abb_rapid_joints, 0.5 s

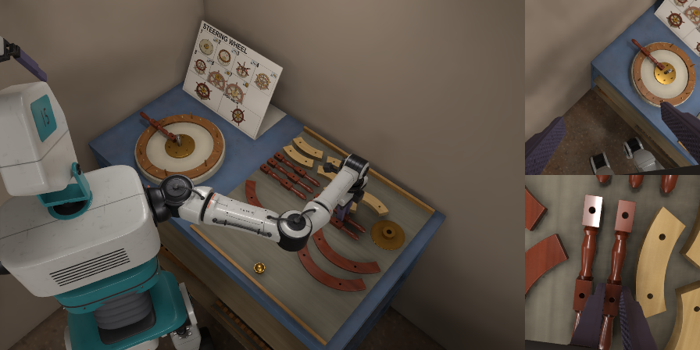R joints 99 132 -100 73 -95 85 -83, -5 -750 28, 0 0 -100, 41 -91 0, 19. L joints 142 19 -84 67 -55 106 -131, 417 52 529, 27 -25 -93, -23 -95 19, 128. Torso joints 363. Base. Camera -639 -185 1311, 55 -24 -80, -39 -92 0
T_ROB_R: MoveAbsJ [99.1,132.4,-99.9,72.7,-95.0,85.3,-83.4], vmax, fine, tool0;
T_ROB_R: g_MoveTo 19.1;
T_ROB_L: MoveAbsJ [141.7,18.9,-84.2,66.6,-55.1,105.5,-130.6], vmax, fine, tool0;
T_ROB_L: g_MoveTo 128.0;
Set_torso [362.9];
Set_base [0.0,0.0,0.0];

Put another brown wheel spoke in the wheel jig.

T_ROB_R: MoveAbsJ [95.4,132.6,-92.2,76.1,-94.0,90.8,-79.1], vmax, fine, tool0;
T_ROB_R: g_MoveTo 0.2;
T_ROB_L: MoveAbsJ [141.6,19.0,-84.2,66.8,-55.1,105.4,-130.5], vmax, fine, tool0;
